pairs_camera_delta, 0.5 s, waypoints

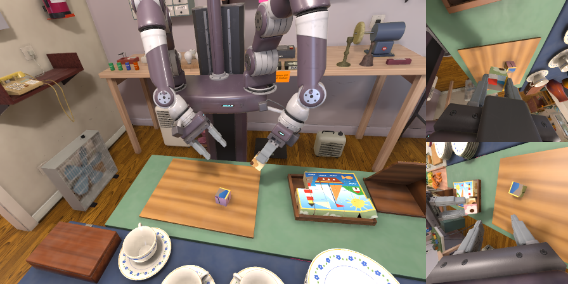R 6 23 696, 67 70 24, -74 60 29, 60. L 157 42 664, -43 74 52, -45 32 -83, 38. Base. Camera 1357, -9 -80 -59

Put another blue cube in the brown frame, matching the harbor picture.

R: position x=-110 y=+8 z=+35 rotation rx=+0.6 ry=-28.5 rz=+12.4 | L: position x=+50 y=+19 z=+1 rotation rx=-8.0 ry=+31.4 rz=+2.4 grip=-10 | base forward=+0 left=+0 turn_left=+0.0
